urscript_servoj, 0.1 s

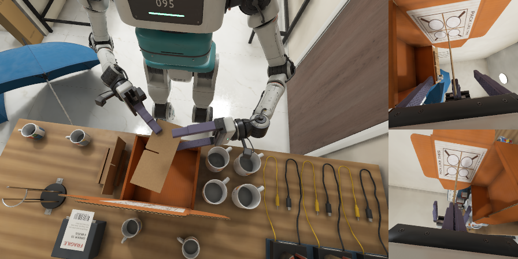R joints -10 21 -23 132 -134 27 63, 433 -4 999, 69 73 0, 0 0 -100, 2. L joints 10 37 -17 108 -63 50 19, 460 65 999, 29 -96 0, 0 0 100, 128. Torso joints 365. Base. Camera 629 123 1559, -35 -2 -94, -11 99 2
servoj([-0.1748, 0.3580, -0.3977, 2.3073, -2.3365, 0.4703, 1.0915]) # right
rq_move(252) # right
servoj([0.1666, 0.6427, -0.2884, 1.8895, -1.1013, 0.8695, 0.3251]) # left
rq_move(0) # left
set_torso([0.365])
set_base([0.000, 0.000, 0.0000])

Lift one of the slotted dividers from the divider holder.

servoj([-0.1747, 0.3589, -0.3981, 2.3072, -2.3356, 0.4695, 1.0910]) # right
rq_move(255) # right
servoj([0.1835, 0.6339, -0.3126, 1.8920, -1.1271, 0.8485, 0.3377]) # left
rq_move(80) # left
set_base([0.000, 0.000, 0.0003])
